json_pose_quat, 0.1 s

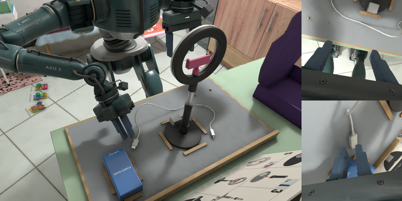R 485 -217 50, 55 19 -81, 48 73 49, 16. L 388 22 235, 15 0 -99, -1 -100 0, 71. Base. Camera 878 -368 598, -62 36 -69, 48 88 3
{"right": {"position": [0.485, -0.217, 0.050], "rotation": [0.240, 0.318, 0.898, 0.189], "gripper": 0.016}, "left": {"position": [0.388, 0.022, 0.235], "rotation": [0.000, 0.997, -0.005, 0.074], "gripper": 0.071}, "base": [0.000, 0.000, 0.000]}

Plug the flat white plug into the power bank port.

{"right": {"position": [0.489, -0.219, 0.052], "rotation": [0.189, 0.169, 0.962, 0.105]}, "left": {"position": [0.388, 0.022, 0.234]}}
